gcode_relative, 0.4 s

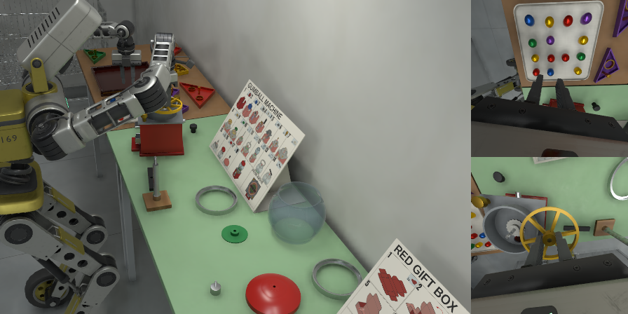R 434 -2 233, 0 0 -100, 8 -100 0, 25. L 379 363 157, 0 0 -100, 97 -26 0, 26. Base. Camera 29 -1518 1024, 34 77 -54, 92 -38 5

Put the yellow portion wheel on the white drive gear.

T1 G91 G1 X3.4 Y75.5 Z7.0 A0.4 B0.0 C-14.3 S14.8
